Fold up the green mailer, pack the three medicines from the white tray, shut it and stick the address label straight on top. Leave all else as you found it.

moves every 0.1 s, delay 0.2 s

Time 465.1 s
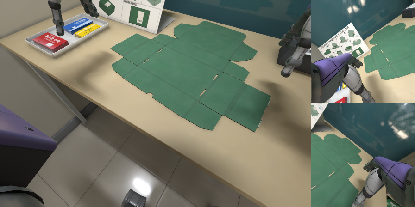C555 R572543315500600500547500588096t515488623i521606624m504606625r487607622e608518240 L449539347500600500453500412096t515512623i521394624m504394625r487393622e392540292 E528555

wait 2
R500501500 L500501500
Re500498499 Le501500499
Re500496498 Le501500498
Re500495497 Le501499498
Re500495497 Le502500497
Re500494497 Le502499496
Re499492496 Le502498495
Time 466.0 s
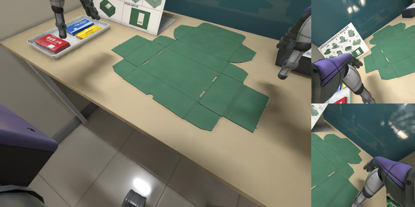C555 R572545316500600500547500588096t515488623i521606624m504606625r487607622e608518239 L449541348500600500453500412096t515512623i521394624m504394625r487393622e393542292 E528555

R500502500e500492496 Le502499495
Re499491496 L500501500e502498494
Re499491496 Le502497493
Re499489496 Le502496492
Re499489496 Le503496492
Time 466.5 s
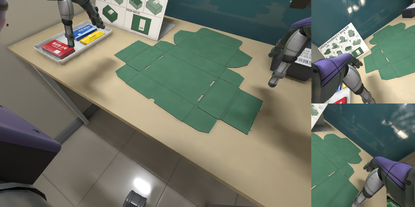C555 R573552317500600500547500588096t515488623i521606624m504606625r487607622e609522239 L450549349500600500453500412096t515512623i521394624m504394625r487393622e395548291 E528555

Re499489496 Le503495492
Re499489496 Le502494491
R500501500e499489496 Le502494491
Re498489496 Le502494491
Re498489496 Le503493491
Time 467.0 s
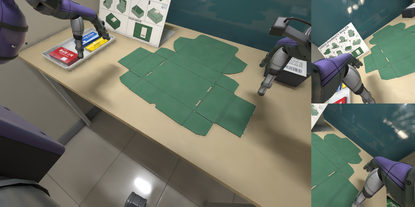C555 R574562319500600500547500588096t515488623i521606624m504606625r487607622e609526239 L451559351500600500453500412096t515512623i521394624m504394625r487393622e397556289 E528555

Re498488496 Le503492490
Re498487496 Le502491490
Re497487497 Le502491490
Re497487497 Le503490490
Re496487497 Le503490489
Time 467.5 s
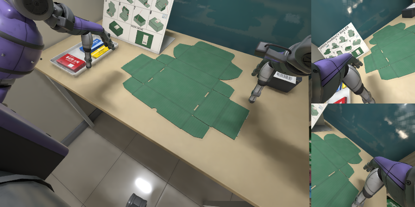C555 R575575322500600500547500588096t515488623i521606624m504606625r487607622e610532240 L452571354500600500453500412096t515512623i521394624m504394625r487393622e399564287 E528555

Re496485496 Le503489489
Re495485496 Le503488489
Re495484496 Le503487489
R500500500e495487497 Le503488490
Re496489497 L500500500e502491493
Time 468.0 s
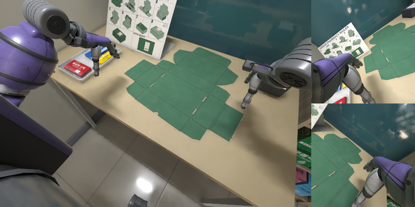C555 R577585324500600500547500588096t515488623i521606624m504606625r487607622e609535241 L454582356500600500453500412096t515512623i521394624m504394625r487393622e402569284 E528555

Re496492498 L500499500e502493495
R500498500e497492498 Le502493496
Re497493499
hold
R500499500 L500499500
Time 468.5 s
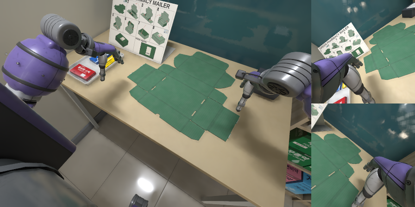C555 R578595328500600500547500588096t515488623i521606624m504606625r487607622e609540243 L456592360500600500453500412096t515512623i521394624m504394625r487393622e405575283 E528555

hold
hold
hold
hold
B500501500
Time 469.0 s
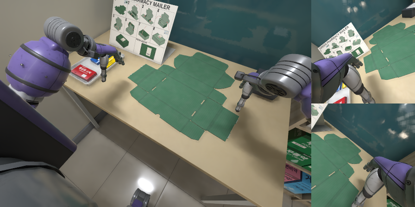C555 R579596328500600500547500588096t515488623i521606624m504606625r487607622e608540243 L456593360500600500453500412096t515512623i521394624m504394625r487393622e406575283 E528555

B501504498
B503509495
B504515491
B506520489
B507525486
B508530484
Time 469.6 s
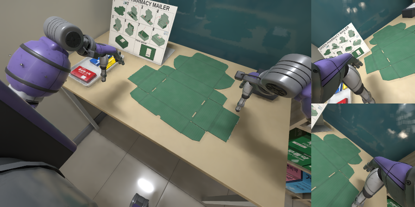C555 R579596328500600500547500588096t515488623i521606624m504606625r487607622e608540243 L456593360500600500453500412096t515512623i521394624m504394625r487393622e405575284 E528555

B509533482
B510536480
B511537479
B511537479
B511537479
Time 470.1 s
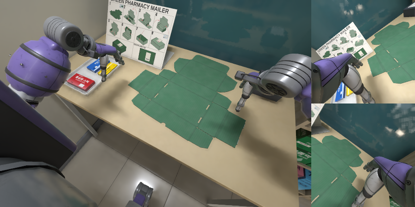C555 R579596328500600500547500588096t515488623i521606624m504606625r487607622e609540243 L456593360500600500453500412096t515512623i521394624m504394625r487393622e406575284 E528555

B511537480
B510536480
B509534482
B508530484
B507525486
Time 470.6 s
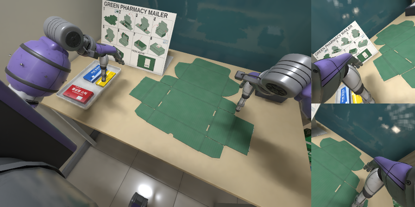C555 R579596328500600500547500588096t515488623i521606624m504606625r487607622e609540243 L456593360500600500453500412096t515512623i521394624m504394625r487393622e406575283 E528555

B506520488
B505516491
B503510495
hold
hold
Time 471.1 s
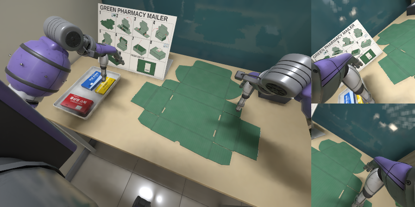C555 R579596328500600500547500588096t515488623i521606624m504606625r487607622e608540243 L456593360500600500453500412096t515512623i521394624m504394625r487393622e406575284 E528555

hold
hold
hold
E499500
E484498
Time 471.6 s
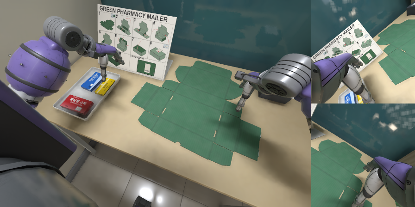C555 R579596328500600500547500588096t515488623i521606624m504606625r487607622e608540243 L456593360500600500453500412096t515512623i521394624m504394625r487393622e406575284 E528555

E457496
E430493
E418492
E429493
hold
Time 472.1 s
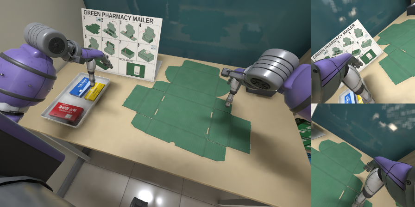C554 R570596335500600500539500592096t515488623i521606624m504606625r487607622e607540252 L445593356500600500461500408096t515512623i521394624m504394625r487393622e402575275 E523554

hold
hold
hold
hold
hold
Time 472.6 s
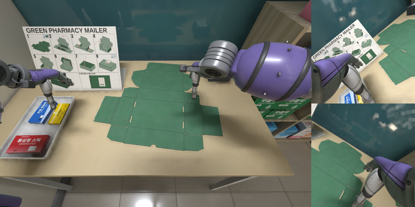C553 R538597350500600500512500599096t515488623i521606624m504606625r487607622e597541281 L412593334500600500489500401096t515512623i521394624m504394625r487393622e394576244 E507553

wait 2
Li498500500m500512501r500507501
Li496500500m500543488r500533498
Li495500500m501558464r502561474
Lm502542455r502553453
Li498500500m502518467r504527452
Lr501506475
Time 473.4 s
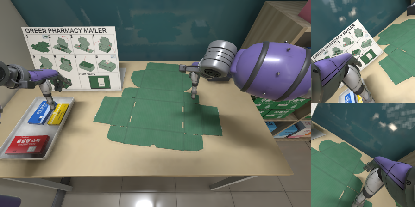C553 R538597350500600500511500599096t515488623i521606624m504606625r487607622e597541281 L412593334500600500489500401076t515512623i517395624m505448601r487446607e394576244 E507553

Lm500502493
Lm500500496r500500495
hold
R497502498499500502500
R493505495497500504500
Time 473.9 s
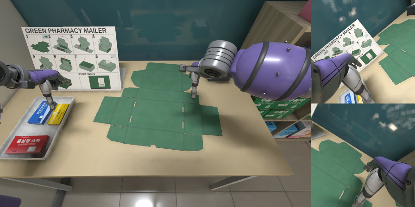C553 R538597350500600500511500599096t515488623i521606624m504606625r487607622e597541281 L412593334500600500489500401072t515512623i515394624m506457575r490460568e394576244 E507553

R487509492495500508500
R481512488492500512500
R474513484490500515500e498507500
R468513481488501519500e497507500
R463513477486502522500e497510499
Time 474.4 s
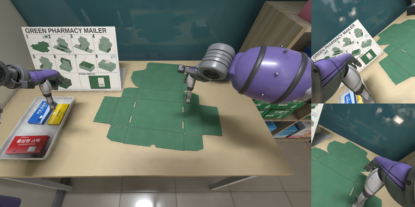C553 R533600346490599493511508599096t515488623i521606624m504606625r487607622e597543281 L412593334500600500489500401072t515512623i515394624m506457575r490460566e394576244 E507553

R460509475484504525500e497513498
R456505473481506528500e497515497
R453499474479508532500e496516497
R451492476477510535500e495517496
R454486480475513535500e495519495
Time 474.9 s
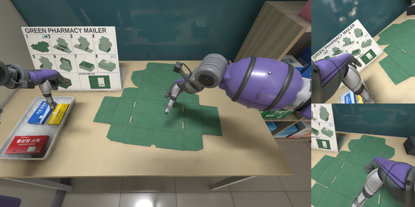C553 R512605333451582470507538592096t515488623i521606624m504606625r487607622e595549280 L412593334500600500489500401072t515512623i515394624m506457575r490460566e394576244 E507553

R457479486473516537500e495520494
R462475494471519537500e495521492
R469471503469522537500e494521491
R478472514466525537500e493522490
R488476525463528537500e493523490
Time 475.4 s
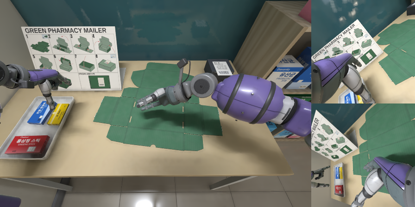C553 R485592324406511467487578562096t515488623i521606624m504606625r487607622e592558278 L412593334500600500489500401072t515512623i515394624m506457575r490460566e394576244 E507553

R497479535460531536500e491522490
R504482545455534538500e488522492
R511487553450536541500e483521494
R517498556446537543500
R521510552442536544500
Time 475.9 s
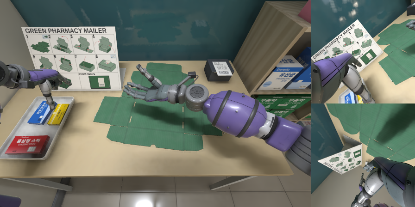C553 R481579341417452527456587520096t515488623i521606624m504606625r487607622e587569274 L412593334500600500489500401072t515512623i515394624m506457575r490460566e394576244 E507553

R521526540441534544500
R520539528441534544500
R517546515443532542500
R517546505445532539500e480509500
R519542498447532536500e485503503
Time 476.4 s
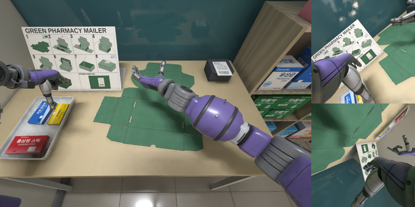C553 R494589367493490599406534497096t515488623i521606624m504606625r487607622e575579272 L412593334500600500489500401072t515512623i515394624m506457575r490460566e394576244 E507553

R521533493453530530500e490500504
R520525490457528527500e492499504
R518517488462525523500e494498505
R513510486467522520500e496497505
R509505485472519516500e497496505
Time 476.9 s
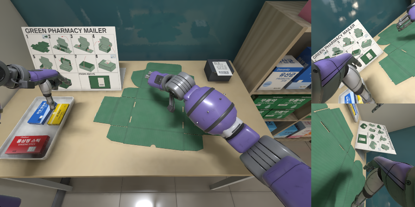C553 R506613364520581555413490547096t515488623i521606624m504606625r487607622e568582273 L412593334500600500489500401072t515512623i515394624m506457575r490460566e394576244 E507553

R507502486475516514500e498496505
R504500487479513512500
R502499489484509508500
R500498492489506506500
R500498496493504504500
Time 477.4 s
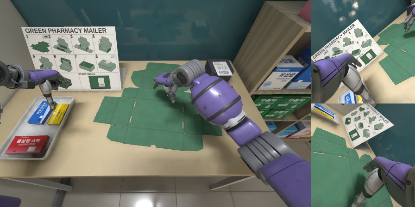C553 R509616355506599510432497573096t515488623i521606624m504606625r487607622e566580275 L412593334500600500489500401072t515512623i515394624m506457575r490460566e394576244 E507553

R500500498
hold
hold
hold
R500502500 L518508492501501500500t500496501i500504501
R500503500 L537516485t500490502i500509502
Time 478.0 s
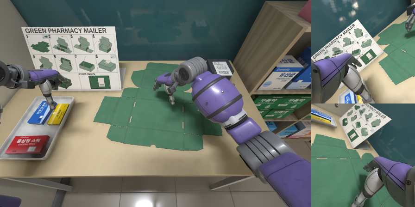C553 R509615353501600499437502577096t515488623i521606624m504606625r487607622e566580275 L412593334500600500489500401072t515512623i515394624m506457575r490460566e394576244 E507553

R501505500 L547521481502501500500t500488501i500512501
R501504500 L546520481502501499500t500489500i500513496
R500505500 L546521481502502499500t500490495i500511492
R499504500 L546520481502502499500t500490489i500511485
R500505500 L546520481502502500500t501489483i501510486
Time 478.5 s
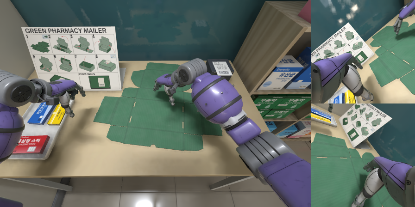C553 R509617353501600499436501577096t515488623i521606624m504606625r487607622e565581275 L429601328500600503487503401051t515499625i515409625m506457575r490460566e399582239 E507553

R500504500 L545520481502502500500t500493488i500503492
R500505500 L547521481502502499500t500495493i500502497
R500505500 L547521481502502499500t499498500m500500499
R500505500 L545520482t500494500i501507498m500500497r500500498
R500505500 L546521481502501500500t500500499i500501500m500500499r501500500
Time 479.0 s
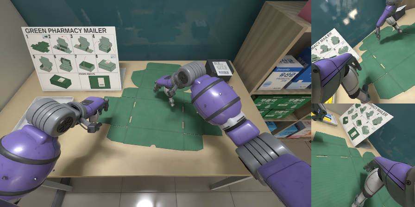C553 R509619353501600499436501577096t515488623i521606624m504606625r487607622e565581274 L453611318501600506484506401030t516485608i516422608m506457575r490460566e411591232 E507553

R500504500 L545520481502502499500t501496498i501504499m500500499r500500499
R500504499 L546520481502502499500t500501499i499497501m500500502r500500501
R500504500 L546520481502502499500
R500505500 L543519482502501500500t500502500m500500501
L527512489502501500500i500499500
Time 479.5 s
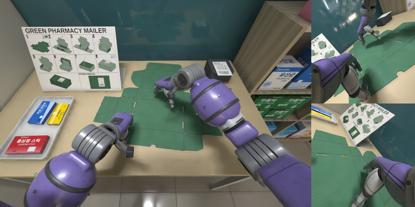C553 R509621353501600499436501577096t515488623i521606624m504606625r487607622e565582274 L476622309502600510482510402024t516480607i517426607m506457573r490460565e426598224 E507553

L510504496
hold
hold
R498513499 L497511499
R497525498 L496519498
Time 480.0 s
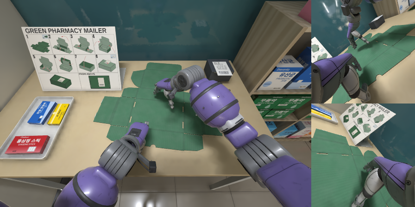C553 R509622353501600499436501577096t515488623i521606624m504606625r487607622e565582273 L489627304502599512480512403027t516482607i516423608m506457574r490460566e435600219 E507553

R497525498 L496517498
R499513500
R500511500
R501513499
R501513499m500503501
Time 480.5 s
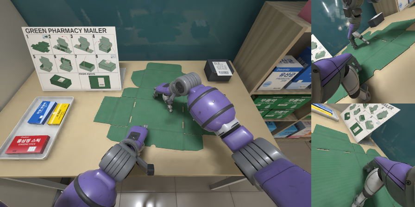C552 R508629353500600500436500577096t515488623i521606624m504605625r487607622e563584272 L487632304502599512480513403027t516482607i516423608m506457574r490460566e433599217 E507553

hold
Rm500505501
L500500502
Rm500506502
Rm500507502
Rt500501501 L500500503
Rm499508501 L501500504
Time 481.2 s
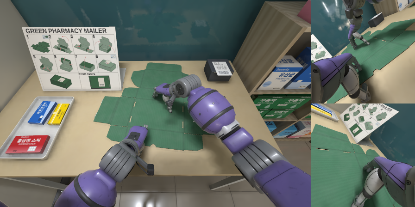C552 R508630354499600503437497577096t515487623i521606624m504603625r487607622e563585272 L487632304502599512480512403027t516482607i516423608m506456574r490460566e433599217 E507553

Rm499509500
Rt500501500 L500500502
Rm499510500
Rm499510500
Rt500502501m499511500 L500503501
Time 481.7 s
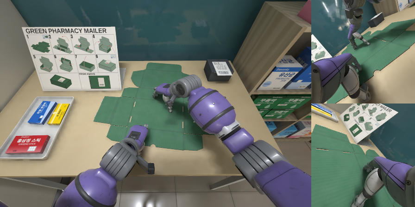C552 R508630353499600503437497577096t515487623i521606624m504603626r487607622e563585272 L487632304502599512480512403027t516482607i516423608m506457574r490460566e433600218 E507553

Rm499511499 L501508501
Rm499512499 L501510503
Rm499509499 L501506508t499500500
L501506512
Rm499502500 L501505514
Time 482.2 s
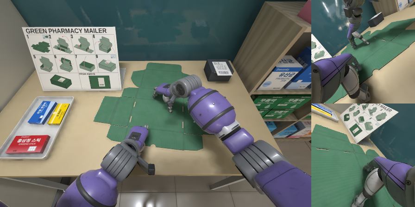C552 R508630354499600503437497577096t515488623i521606624m504610625r487607622e563585272 L488634304502599512480513403027t516482607i516423608m506457574r490460566e434600218 E507553

Rm500499501 L500505511t501501500
Rm500497501
Rm500495502 L500503505
Rm501493502 L500500504
Rt502502501m501491502 L500495504t501498499
